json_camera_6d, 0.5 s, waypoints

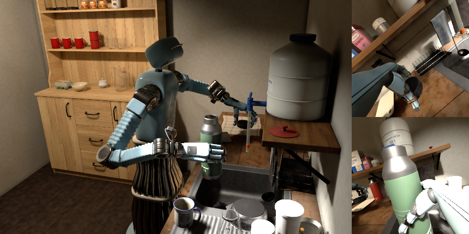R 156 153 1324, 35 25 90, 93 -4 -36, 92, tips 16 32 128, 25 140 128, 6 141 128, -12 138 122, -27 149 107. L 363 36 1615, 3 94 35, -93 -10 35, 72, tips 16 -47 129, 25 -135 128, 6 -135 127, -11 -129 122, -28 -131 106. Camera 795, -3 -94 -35
{"right": {"position": [0.156, 0.153, 1.324], "rotation": [0.059, -0.966, 0.250, 0.933, -0.035, -0.357], "gripper": 0.092, "thumb": [0.016, 0.032, 0.128], "index": [0.025, 0.140, 0.128], "middle": [0.006, 0.141, 0.128], "ring": [-0.012, 0.138, 0.122], "little": [-0.027, 0.149, 0.107]}, "left": {"position": [0.363, 0.036, 1.615], "rotation": [-0.363, 0.338, -0.868, -0.931, -0.098, 0.352], "gripper": 0.072, "thumb": [0.016, -0.047, 0.129], "index": [0.025, -0.135, 0.128], "middle": [0.006, -0.135, 0.127], "ring": [-0.011, -0.129, 0.122], "little": [-0.028, -0.131, 0.106]}}

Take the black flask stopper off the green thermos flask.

{"right": {"position": [0.199, 0.132, 1.366], "rotation": [-0.074, -0.963, 0.259, 0.984, -0.113, -0.139], "gripper": 0.077, "thumb": [0.018, 0.047, 0.130], "index": [0.024, 0.125, 0.129], "middle": [0.006, 0.130, 0.128], "ring": [-0.011, 0.135, 0.123], "little": [-0.027, 0.150, 0.107]}, "left": {"position": [0.358, 0.028, 1.616], "rotation": [-0.350, 0.342, -0.872, -0.936, -0.098, 0.337], "gripper": 0.057, "thumb": [0.016, -0.057, 0.129], "index": [0.024, -0.122, 0.129], "middle": [0.006, -0.126, 0.127], "ring": [-0.011, -0.129, 0.122], "little": [-0.028, -0.131, 0.106]}}
